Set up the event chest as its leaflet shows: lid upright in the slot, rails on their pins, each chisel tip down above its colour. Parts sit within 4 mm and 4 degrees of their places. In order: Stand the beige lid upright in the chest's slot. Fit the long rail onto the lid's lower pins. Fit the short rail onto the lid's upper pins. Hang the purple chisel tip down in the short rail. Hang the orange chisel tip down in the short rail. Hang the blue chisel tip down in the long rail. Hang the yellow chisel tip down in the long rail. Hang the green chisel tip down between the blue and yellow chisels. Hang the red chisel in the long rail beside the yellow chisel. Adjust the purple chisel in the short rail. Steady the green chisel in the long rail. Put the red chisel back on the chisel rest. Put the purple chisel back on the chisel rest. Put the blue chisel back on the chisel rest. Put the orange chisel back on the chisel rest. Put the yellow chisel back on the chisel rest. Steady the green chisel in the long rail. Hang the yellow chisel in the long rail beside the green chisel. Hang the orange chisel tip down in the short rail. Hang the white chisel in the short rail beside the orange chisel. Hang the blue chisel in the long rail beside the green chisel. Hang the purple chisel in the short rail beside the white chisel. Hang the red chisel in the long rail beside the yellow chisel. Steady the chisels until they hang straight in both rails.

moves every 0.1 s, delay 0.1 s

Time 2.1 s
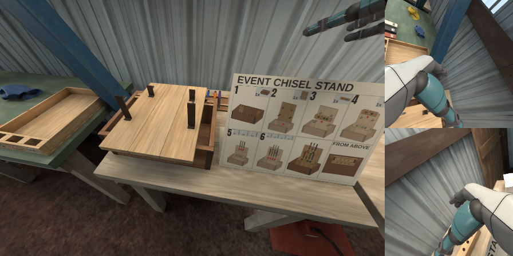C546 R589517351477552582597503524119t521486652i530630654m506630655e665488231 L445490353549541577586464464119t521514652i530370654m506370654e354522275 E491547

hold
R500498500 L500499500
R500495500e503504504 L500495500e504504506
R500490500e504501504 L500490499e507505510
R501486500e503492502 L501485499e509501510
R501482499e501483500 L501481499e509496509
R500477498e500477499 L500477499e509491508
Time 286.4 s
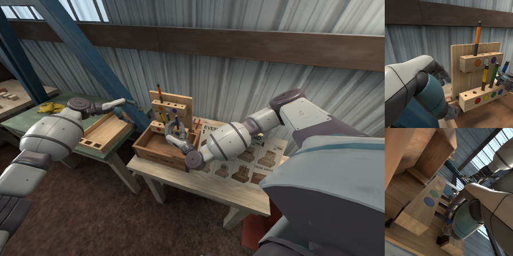C543 R480624388507484599400501508017t522539653i530576654m506576655e598574358 L416619403563577504462535414069t521487653i530398654m506397654e377593269 E468544

Rt500504500i500495500m500495500
Rt500499500i500497500m500497500
Rt500504499i500498499m500499499
Rt501510497i500496498m500498498
Rt501516495i500493497m500497498
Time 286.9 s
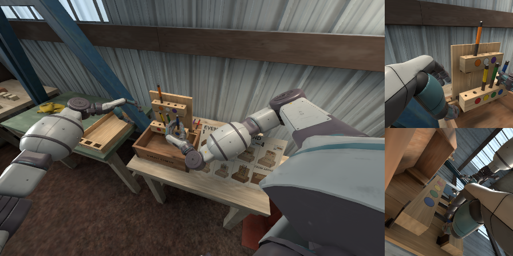C543 R480624388507484599400501508010t522541653i530571655m506571655e598574358 L416619403563577504462535414069t521487653i530398654m506397654e377593269 E468544

R499499500499500500500t501514496
R499498500i500492497m500495498
R499494500498500500500
R500490500498500500500e502492502
R500484500498500500500e503489502
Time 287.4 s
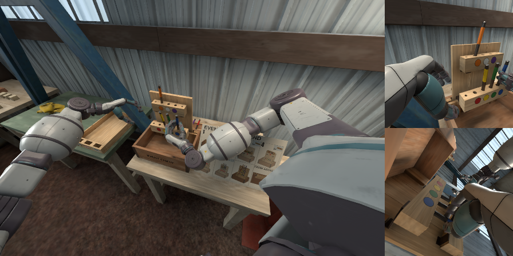C543 R480623388507486599400501508007t522543653i530571654m506570654e598573358 L416619403563577504462535414069t521487653i530398654m506397654e377593269 E468544

R500481499e504489501
R499476499499500500500
R500474498
R500475497
R500477498
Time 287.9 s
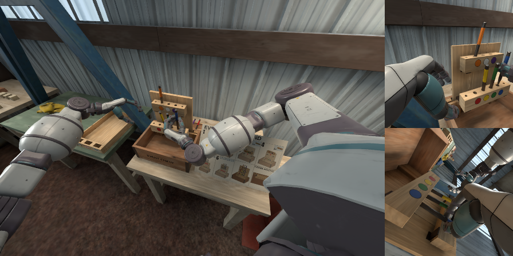C543 R480613388507489599400502507007t522543653i530570654m506570654e601567358 L416619403563577504462535414069t521487653i530398654m506397654e377593269 E468544

R500484499
R500491499
R500496499
R500498500
hold
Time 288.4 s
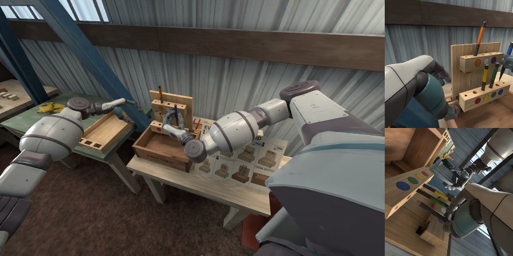C543 R480606387507489599400501507007t522543653i530570654m506570654e603565358 L416619403563577504462535414069t521487653i530398654m506397654e377593269 E468544

hold
R499499497
R497498493499501500500t501512496i499494498m500497499e494498503
R495495488497502500500t501511497e489499505
R494491486495503501500i499495499e487500506
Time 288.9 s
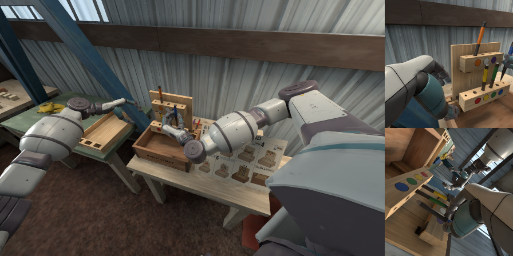C543 R479606385508489599400502508007t522543653i530571654m506570654e602565358 L416619403563577504462535414069t521487653i530398654m506397654e377593269 E468544

R494487488490506502500t500510497e486498507
R494477496486509503500e485492508
R496465507482510504500e492480507
R500460518480509504500t500509497m501498499e501471504
R504451528480507505500e513465500
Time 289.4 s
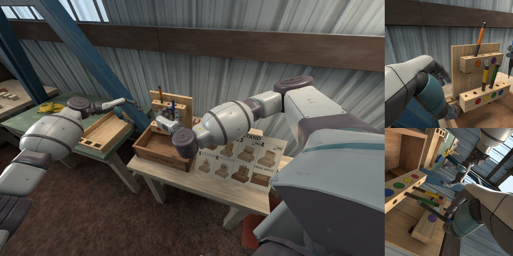C543 R477596384520512597402500520008t522543653i529571655m505570654e596562362 L416620404563577504462535414069t521487653i530398654m506397654e377593269 E468544

R506445535482505505500i500495498e521462495
R508445539483502505500e527465490
R510445541485499505500e529468486
R512449543485497505500e530473484
R513453544484495506500e527478484
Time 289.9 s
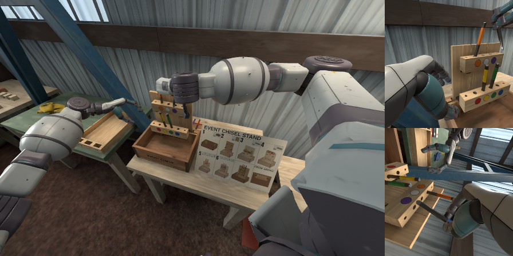C543 R481570402522542588403499525008t522543653i529571654m506571654e606544359 L416619404563577504462535414069t521487653i530398654m506397654e377593269 E468544

R513460546482494507500
R512471547480493507500
R509488548479493507500
R506503549478493508500
R502523548479494507500
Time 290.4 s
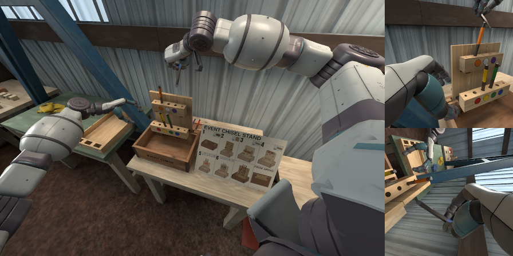C543 R486557424507570571401495516008t522543653i529571654m506571654e615536353 L416619403563577504462535414069t521487653i530398654m506397654e377593269 E468544

R498535546480494507500
R494547541482496506500e479510513
R493552537484498505500e478512513
R492556531486499503500e475515514
R492559526487500503500e475519513
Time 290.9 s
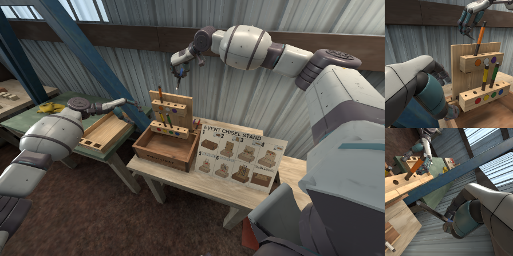C543 R484581446494591542401488512008t522543653i529571654m506571654e604542359 L416619403563577504462535414069t521487653i530398654m506397654e377593269 E468544

R493561522488501502500e476521511
R494562519490502502500e476523510
R495564515490503501500e476525508
R496564513491503500500e477525507
R496564510492504500500e477526506
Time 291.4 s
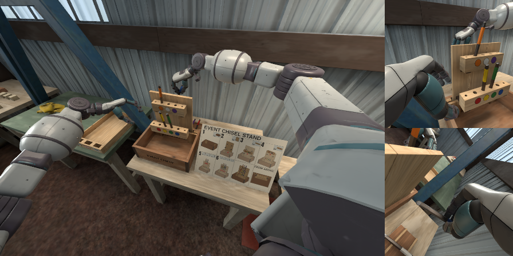C543 R481610454492597525402488517008t522543653i529571654m506571654e594551364 L416619404563577504462535414069t521487653i530398654m506397654e377593269 E468544

R496566508492504500500e477528505
R497564507492504500500e476528504
R498564506492504500500e475528503
R499564504493504499500e475529501
R499561503494504499500e475529499
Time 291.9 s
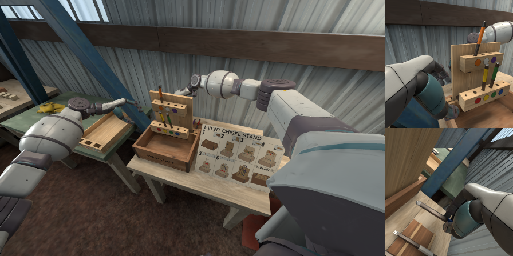C543 R480643457493599510404491525008t522543653i529571654m506571654e582565366 L416619403563577504462535414069t521487653i530398654m506397654e377593269 E468544

R499555502496504500500e476528498
R499549501497503500500e478525497
R500539500
R501531499499501499500
R501520500
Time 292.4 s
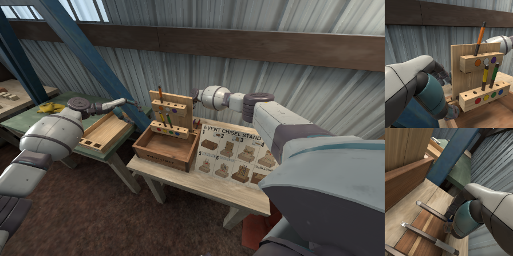C543 R479669458494600504405493530008t522543653i529571654m506571654e569579365 L416620403563577504462535414069t521487653i530398654m506397654e377593269 E468544

R499511500
hold
hold
hold
hold
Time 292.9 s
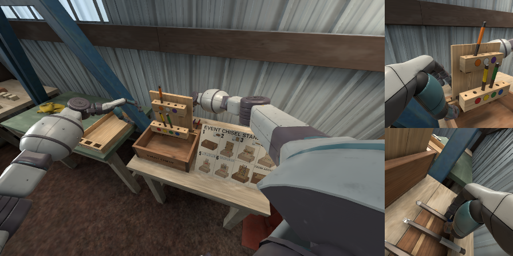C543 R479673458495600504405494530008t522543653i529571654m506571654e567582365 L416619403563577504462535414069t521487653i530398654m506397654e377593269 E468544

hold
R500501500
R499502500
R498503500501499500500
R498503501
R498503501
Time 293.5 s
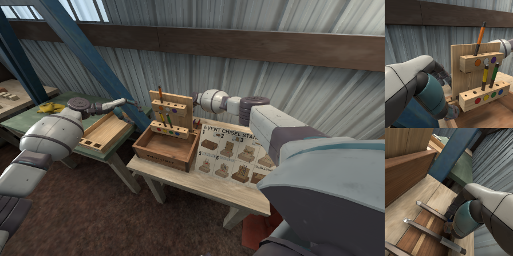C543 R479674458495600504405494530008t522543653i529571654m506571654e566583364 L416619403563577504462535414069t521487653i530398654m506397654e377593269 E468544

R498503500500500501500
R498503500
R500503500
R500503500
R500503500
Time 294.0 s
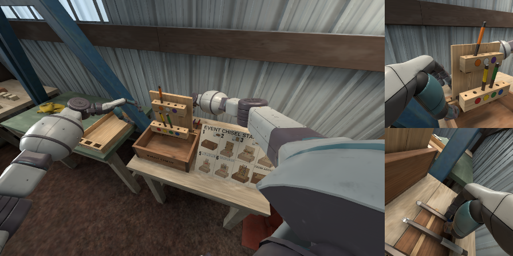C543 R478676459494600505405493529008t522543653i529571654m506571654e565584364 L416619403563577504462535414069t521487653i530398654m506397654e377593269 E468544

R500503499
R500499500
R501499500
hold
hold
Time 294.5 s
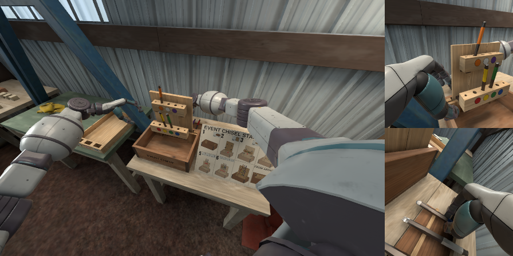C543 R478676459494600505405493529008t521543653i529571654m506571654e564585364 L416620403563577504462535414069t521487653i530398654m506397654e377593269 E468544

hold
hold
Rt501504499i500498499m500499500
Rt501500500i500499500m500499500
Rt500499500i500501500m500501500
hold
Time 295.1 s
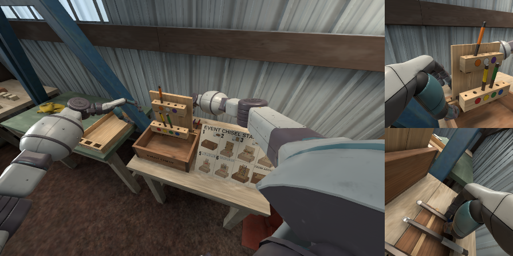C543 R478676459494600505405493529010t522542653i529572654m506571655e565585364 L416619403563577504462535414069t521487653i530398654m506397654e377593269 E468544

Rt500499500i500501500m500502500
Ri500501500
Rt500496500i500504500m500504500
Rt500497500
Rt500499500
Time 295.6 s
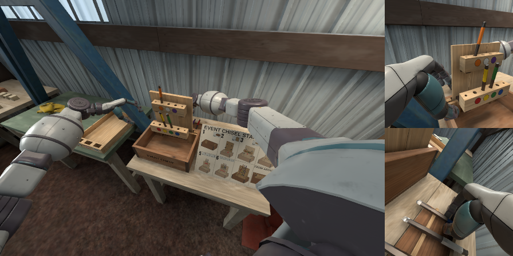C543 R478676459494600505405493529016t521539653i529575654m506575655e565585364 L416619403563577504462535414069t521487653i530398654m506397654e377593269 E468544

hold
R500499500t499500500i500501500m500502500
R500497500t500499500i500502500
R499491500
R499483500
R499471499501499500500
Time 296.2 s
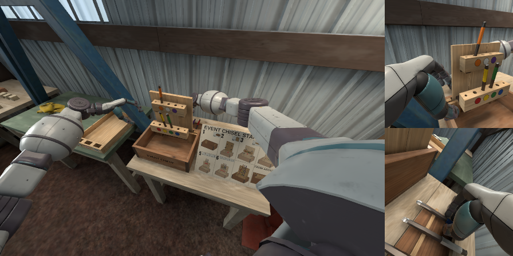C543 R478674458494600504405493530020t521538653i529578654m506578655e565584364 L416619403563577504462535414069t521487653i530398654m506397654e377593269 E468544

R500460499502499499500
R500449499503498499500t500501500m500499500e522469505
R499442498505498498500t500504499i500498499m500498499e523465505
R498437497506497498500t500501500i500499500m500499500e524464504
R497435495507497498500t500501500e523465502
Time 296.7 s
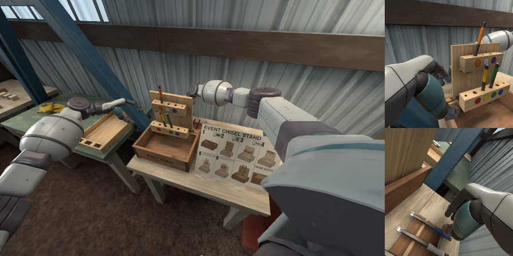C543 R478653458496599509404493527019t521539653i529578654m506577654e575572366 L416619403563577504462535414069t521487653i530398654m506397654e377593269 E468544

R496435493508497498500t500503500i500498500m500499500e522466501
R495434491510497498500t501508498i500495499m500497499e520466499
R493436488511498497500t500499500i501500500m500501500e519468498
R492437486512498497500t500496501i500502501e518469497
R490439482514499497500
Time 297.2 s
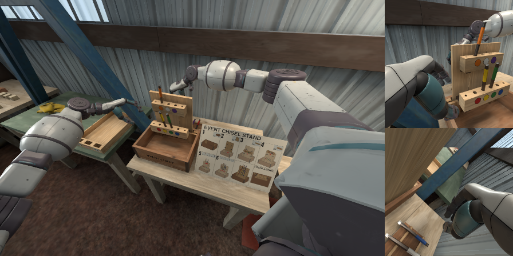C543 R476620455499597526403493521011t522544652i530575654m506575654e586554366 L416619404563577504462535414069t521487653i530398654m506397654e377593269 E468544

R488440478517499497500
R485441473519499497500
R485446468521499497500
R483449463523500497500
R483452459525501496500e506488497
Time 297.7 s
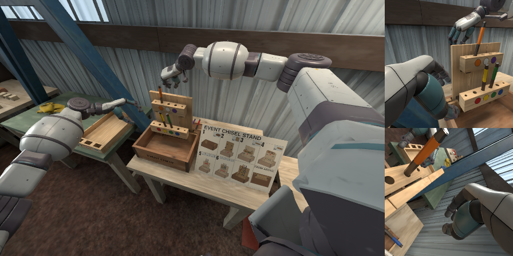C543 R470590444504584554402493518018t522539653i529577655m506578654e595543364 L416619403563577504462535414069t521487653i530398654m506397654e377593269 E468544

R483457455526501496500
R483460452527501496500
R484469448528501496500
R484475444529502495500
R486485443529503495500e475505510
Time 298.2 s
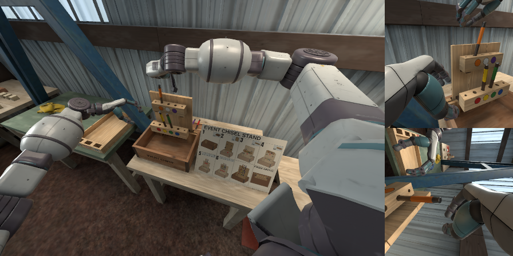C543 R461567423509551585402492516018t522539653i529577655m506578654e595540364 L416620404563577504462535414069t521487653i530398654m506397654e377593270 E468544

R487495443528503495500e469508511
R490508449526504495500e465515511
R492519457524504495500e463522510
R495533471520505495500e466527508
R497544486517505496500e471531505
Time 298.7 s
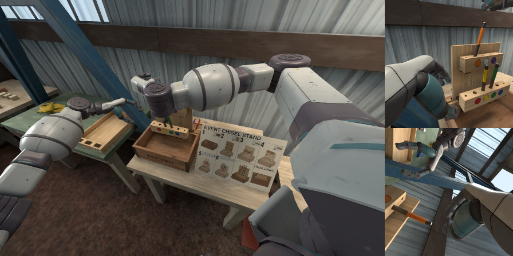C543 R455565394516503599402492517018t522539653i529577655m506578654e578549369 L416619404563577504462535414069t521487653i530398654m506397654e377593269 E468544

R499548500514505496500e478530502
R501549509511505497500e484527500
R502541512507504498500e489521499
R501529510504503498500
R501517507
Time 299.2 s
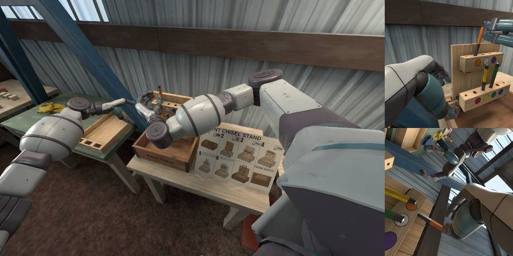C543 R456584395523484596403492522018t522539653i529577655m506578654e571559369 L416619403563577504462535414069t521487653i530398654m506397654e377593269 E468544

hold
R500502501500500500500
hold
hold
R501500502
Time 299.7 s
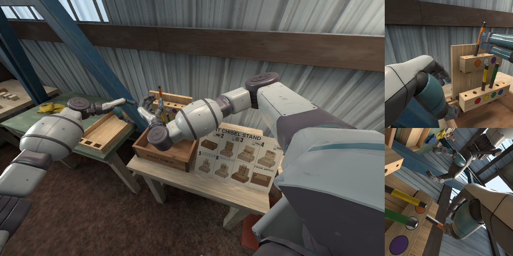C543 R456588397524482595403493523018t522539653i529577655m506578654e570562369 L416619404563577504462535414069t521487653i530398654m506397654e377593269 E468544

R502500505499500500500
R504500507498500500500
R505500509
R505500510499500500500
R504500511499500500500
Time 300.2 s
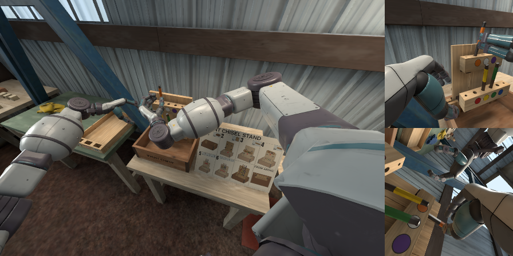C543 R457589399524484596403493524018t522539653i529577655m506578654e573561369 L416619403563577504462535414069t521487653i530398654m506397654e377593269 E468544

R503499511
R503498511
R502498509
R501499506
R501499503
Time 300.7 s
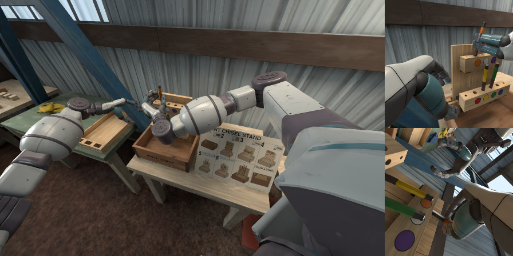C543 R459588404524485596403494524018t522539653i529577655m506578654e576560368 L416619403563577504462535414069t521487653i530398654m506397654e377593269 E468544

Re500496501
hold
Rt500502500i500497500m500498500
Rt500505500i500494500m500495500
Ri500494500
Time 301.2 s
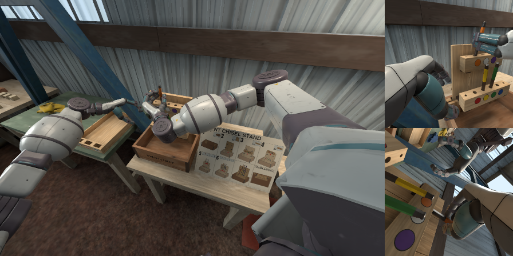C543 R459588405524485596403493524017t522539653i529577655m506577655e576559369 L416619403563577504462535414069t521487653i530398654m506397654e377593269 E468544

Rt500505500i500494500m500495500
Rt500499500i500499499m500495500
Rm500495500
Rt500505498i500494498m500500499
Rt501512497i500491498m500499498
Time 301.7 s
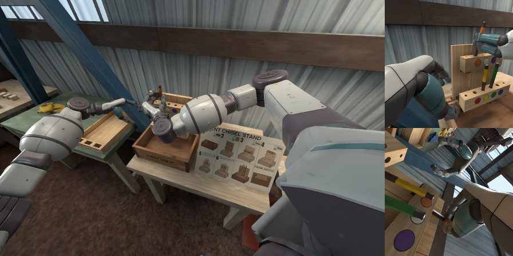C543 R459588405524485596403494524010t521541654i529572655m506570655e576559369 L416619403563577504462535414069t521487653i530398654m506397654e377593269 E468544

Rt501517495i500489497m500497498
Ri500489496
Rm500496498
R499499500499500500500i499488496
R499497500498500499500
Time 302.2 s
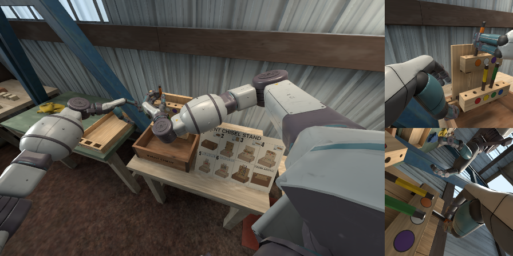C543 R459588405524485596403493524007t521544653i530571655m506571654e576559369 L416619403563577504462535414069t521487653i530398654m506397654e377593269 E468544

R499493500498500499500
R499488501498500499500
R499483500498500499500
R500478499498500499500
R500475499497500499500e503484501
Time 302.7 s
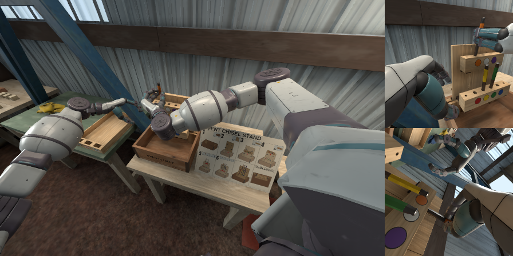C543 R459584405524488596403496524007t521543653i529570655m506571654e577557369 L416619403563577504462535414069t521487653i530398654m506397654e377593269 E468544

R500473500496500499500e503482501
R499474501497500499500e503483500
R499478501497500499500
R500485501498500499500
R500493501498500499500
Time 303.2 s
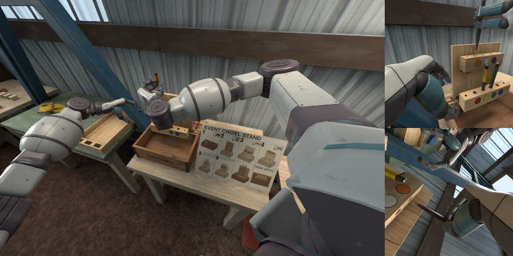C543 R458572405524492597403499524007t521543653i529570655m506571654e578549369 L416619404563577504462535414069t521487653i530398654m506397654e377593269 E468544

hold
R499497501
hold
hold
R499499496t503514496i500489496m500497499
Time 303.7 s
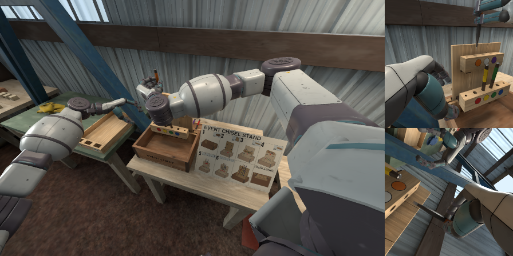C543 R458570406524494597403500524007t521543653i529570655m506571654e579548369 L416619404563577504462535414069t521487653i530398654m506397654e377593269 E468544

R498498493t503513496
R497496488498500500500t502512497i500490497
R498493487495501501500t502511497
R503487491490501502500i500491497m500497499
R511483499486501504500t502511497
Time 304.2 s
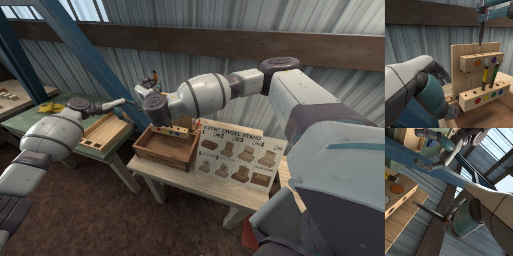C543 R457568402524497597403500524007t521543653i530570655m506571654e577547369 L416620403563577504462535414069t521487653i530398654m506397654e377593269 E468544

R523478513482501505500m500498499e532481492
R533476525480501505500e545479487
R541475536480500506500t502510497e555480480
R545478541481499506500e557485476
R546485544480498506500e554490474
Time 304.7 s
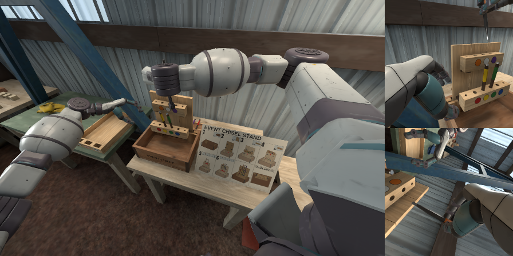C543 R469559409524528593403500525008t521543653i530570655m506572654e594539364 L416619403563577504462535414069t521487653i530398654m506397654e377593269 E468544

R545495544479498506500e546496476
R544504542479498507500e540499477
R543516538478498508500e535502478
R542528533478498508500e530504480
R541536527478498508500
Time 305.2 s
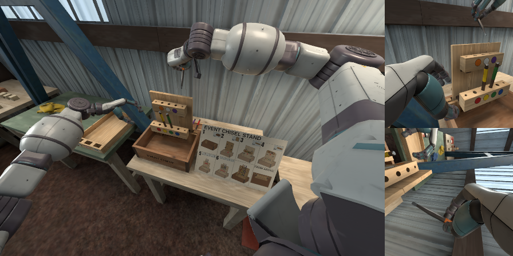C543 R492560429517561577403498523008t521543653i530570655m506572654e616537352 L416620403563577504462535414069t521487653i530398654m506397654e377593269 E468544

R539546521479498507500
R536548516481499506500
R533552512483500505500
R530555510484500505500
R526557508485501505500
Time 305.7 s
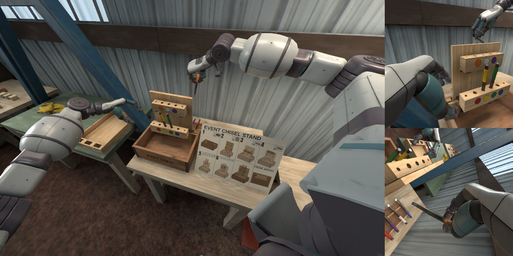C543 R510583438506585552403494522008t521543653i530570655m506572654e626541344 L416619403563577504462535414069t521487653i530398654m506397654e377593269 E468544

R523558507486501505500
R519560505487501505500e500509500
R517562505487501504500e496509503
R513561504488502504500
R511562503489502504500
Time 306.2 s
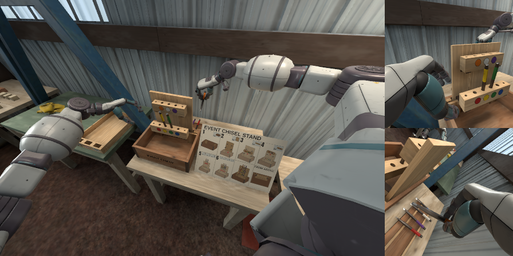C543 R521614440498596529404491526008t521543653i530570655m506572654e627547343 L416619403563577504462535414069t521487653i530398654m506397654e377593269 E468544

R509564502490502504500
R507564502490502504500
R505561503491502504500e483522510
R503559502492502504500e482523510
R503554501494502503500e483524508
